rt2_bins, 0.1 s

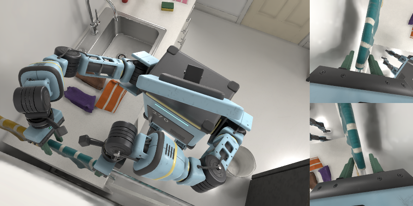R 478 -239 1425, 27 21 -94, 93 20 31, 45. L 438 -67 1422, 33 -18 -93, -93 -20 -30, 43. Base. Camera 476 98 2173, -39 -19 -90, -57 82 7

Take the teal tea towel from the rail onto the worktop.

0 128 128 128 128 128 128 150 128 128 128 128 128 128 155 128 128 128
